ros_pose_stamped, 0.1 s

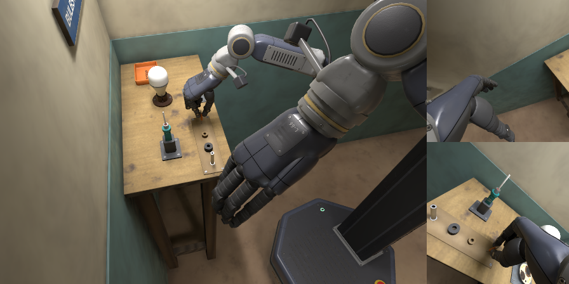R 430 -425 49, 0 0 -100, 98 -20 0, 0, tips 15 34 125, 17 52 126, 6 43 73, -10 40 65, -22 39 59. L 492 -50 274, 0 0 -100, -100 0 0, 96, tips 15 12 123, 21 -106 124, 4 -106 125, -13 -107 122, -28 -104 102. Base. Camera 628 101 619, -26 -57 -78, -91 42 0
right_pose: {position: {x: 0.4304, y: -0.4254, z: 0.0486}, orientation: {x: 0.776, y: 0.631, z: 0.001, w: 0.001}}
right_gripper: {position: 0.0000}
right_thumb: {thumb_x: 0.0149, thumb_y: 0.0338, thumb_z: 0.1246}
right_index: {index_x: 0.0165, index_y: 0.0518, index_z: 0.1256}
right_middle: {middle_x: 0.0063, middle_y: 0.0434, middle_z: 0.0727}
right_ring: {ring_x: -0.0097, ring_y: 0.0400, ring_z: 0.0647}
right_little: {little_x: -0.0215, little_y: 0.0387, little_z: 0.0586}
left_pose: {position: {x: 0.4916, y: -0.0504, z: 0.2740}, orientation: {x: 0.707, y: -0.707, z: -0.001, w: 0.000}}
left_gripper: {position: 0.0960}
left_thumb: {thumb_x: 0.0150, thumb_y: 0.0120, thumb_z: 0.1231}
left_index: {index_x: 0.0211, index_y: -0.1057, index_z: 0.1242}
left_middle: {middle_x: 0.0040, middle_y: -0.1062, middle_z: 0.1253}
left_ring: {ring_x: -0.0125, ring_y: -0.1069, ring_z: 0.1215}
left_little: {little_x: -0.0281, little_y: -0.1044, little_z: 0.1022}
base: {forward: 0.0000, left: 0.0000, turn_left: 0.000}

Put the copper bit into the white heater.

right_pose: {position: {x: 0.4327, y: -0.4246, z: 0.0858}, orientation: {x: 0.776, y: 0.631, z: 0.001, w: 0.001}}
right_thumb: {thumb_x: 0.0152, thumb_y: 0.0372, thumb_z: 0.1237}
right_index: {index_x: 0.0163, index_y: 0.0540, index_z: 0.1249}
right_middle: {middle_x: 0.0063, middle_y: 0.0434, middle_z: 0.0726}
right_ring: {ring_x: -0.0098, ring_y: 0.0401, ring_z: 0.0645}
right_little: {little_x: -0.0213, little_y: 0.0387, little_z: 0.0585}
left_pose: {position: {x: 0.4918, y: -0.0502, z: 0.2739}, orientation: {x: 0.707, y: -0.707, z: -0.001, w: 0.000}}
base: {forward: 0.0001, left: 0.0001, turn_left: 0.000}
